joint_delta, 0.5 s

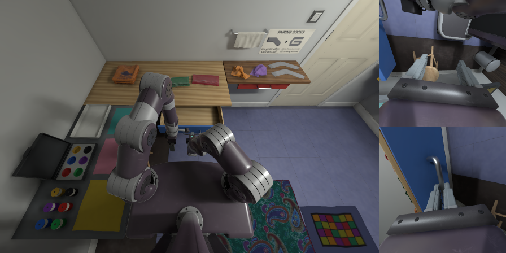R joints -37 78 69 26 -138 51 84, 469 -22 716, 83 -1 -56, -56 0 -83, 12. L joints -16 49 18 111 2 15 102, 322 109 870, -22 5 -97, -97 4 22, 74. Torso joints 797. Base. Head 0 60. Camera 5 -1 1659, 50 0 -87, 0 -100 0

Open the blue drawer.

R498491510503491492515488 L501501500499500501499500 B483500500
